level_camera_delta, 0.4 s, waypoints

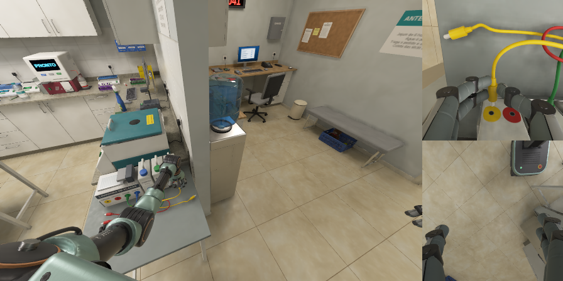R 559 353 119, 0 100 0, -97 0 26, 126, tips 0 -75 146, 12 74 147, -12 74 147. L -199 775 485, -1 100 3, -93 0 -36, 6, tips 0 13 143, 12 -9 145, -12 -11 145. Base. Head 15 40. Camera 1655, 0 64 77, 100 0 0

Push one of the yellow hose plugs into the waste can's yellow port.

R500500501500500500500 L493502518499501500494t500466478i500526485m500527485 B500500500
